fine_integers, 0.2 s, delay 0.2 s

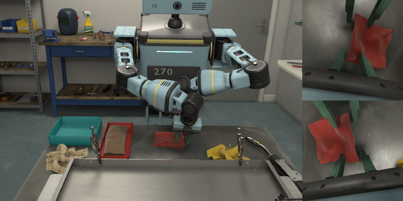R 458 32 32, -33 -13 -93, -5 99 -12, 39. L 366 28 34, 38 -10 -92, 3 -99 12, 38. Base. Camera 1607 -66 659, -93 -3 -36, -3 100 1
45782,3200,3242,364,-27942,1795,3936,36643,2798,3437,29708,872,5897,3810,0,0,0

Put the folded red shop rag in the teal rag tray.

45807,3177,1719,363,-27961,1794,3936,36600,2708,1879,29701,862,5905,3811,0,-15,1
